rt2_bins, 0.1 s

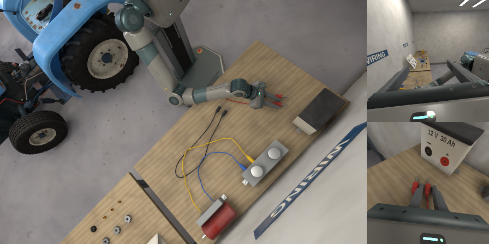R 777 -93 19, 66 34 -68, 45 -89 0, 30. L 545 89 572, -18 -98 -7, -98 17 10, 128. Base. Camera 837 -505 1181, -33 4 -94, 77 59 -24

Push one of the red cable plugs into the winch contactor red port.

0 128 128 128 128 128 128 255 128 128 128 128 128 128 0 128 128 128
